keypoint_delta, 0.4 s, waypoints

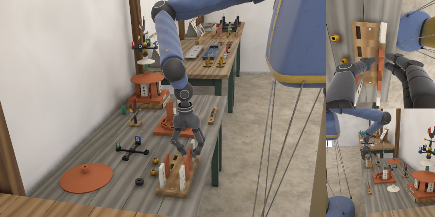R 65 678 1174, 4 100 -1, 96 -4 -27, 23, tips 0 -24 176, 15 22 178, -15 22 178. Base. Camera 784, -2 38 93, 100 6 0

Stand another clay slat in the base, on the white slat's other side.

R500500500509499498492500502t500504500i500495500m500495500 B500500500
